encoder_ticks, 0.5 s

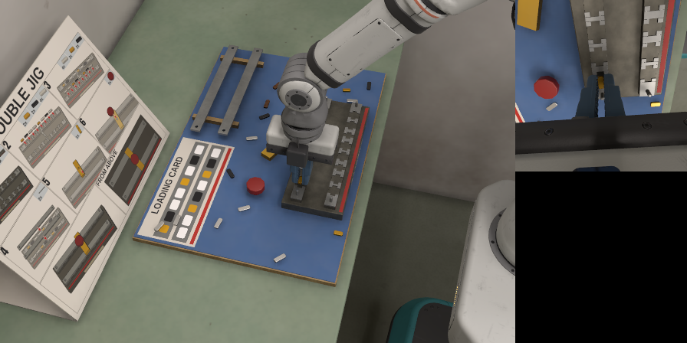R joints -3 17 125 0 38 90, 472 19 64, 1 -1 -100, -100 -6 -1, 7. Torso joints 429. Camera 269 738 991, 23 -59 -77, -94 -33 -3
2017,2236,3468,2042,2484,3068,7,429

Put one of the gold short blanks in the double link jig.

2017,2251,3473,2042,2463,3068,0,429
